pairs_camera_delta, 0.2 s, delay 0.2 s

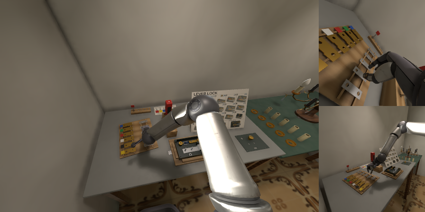R -92 194 702, -3 64 76, -26 -74 62, 9, tips 12 24 105, 13 54 105, 5 36 62, -8 34 55. Base. Camera 1512, 0 -73 -68

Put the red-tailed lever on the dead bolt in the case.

position x=-120 y=-13 z=+34 rotation rx=-5.7 ry=+0.0 rz=-2.2 grip=+1 thumb thumb_x=+0 thumb_y=+0 thumb_z=+0 index index_x=+0 index_y=+0 index_z=+0 middle middle_x=+0 middle_y=+0 middle_z=+0 ring ring_x=+0 ring_y=+0 ring_z=-1 | base forward=+0 left=+0 turn_left=+0.0
